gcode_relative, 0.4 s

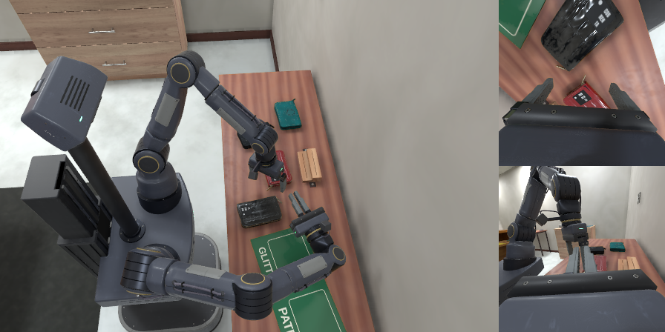R 525 6 152, -37 92 12, 93 37 0, 8. L 457 114 76, 10 -8 -99, -77 62 -12, 110. Base. Camera 324 -551 1210, 5 54 -84, 100 -9 1

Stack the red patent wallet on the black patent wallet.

T1 G91 G1 X0.0 Y0.0 Z0.0 A0.0 B0.0 C0.0 S9.1
T2 G91 G1 X29.4 Y66.2 Z0.6 A-0.8 B-1.5 C33.1 S109.9
